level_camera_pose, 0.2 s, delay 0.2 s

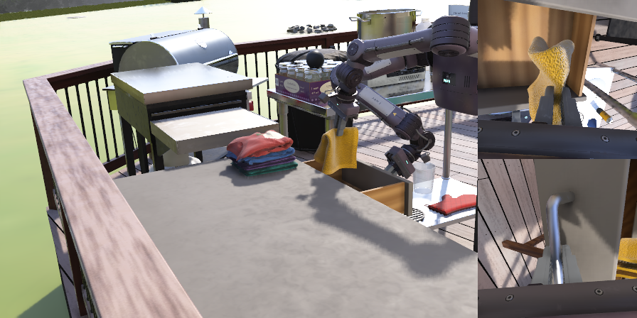R 440 671 1766, -76 57 -32, -52 -82 -22, 12. L 296 479 1760, -13 94 31, -37 -34 87, 9. Base. Camera 1375, -2 30 95, 100 7 0
R610668692424557468448418478012 L574620690487594531463466587009 B500500500

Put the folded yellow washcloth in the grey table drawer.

R611668692425557468447418478000 L573623692487594531463466587005
